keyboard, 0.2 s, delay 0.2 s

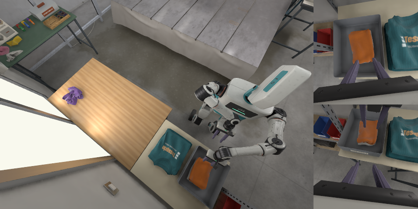R 479 1050 76, -14 88 -45, -86 12 50, 52. L 377 1050 -98, -8 96 -28, -86 7 50, 52. Base. Camera 1241, -3 94 35, 100 3 0

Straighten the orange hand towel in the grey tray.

B 32 0 -0.1
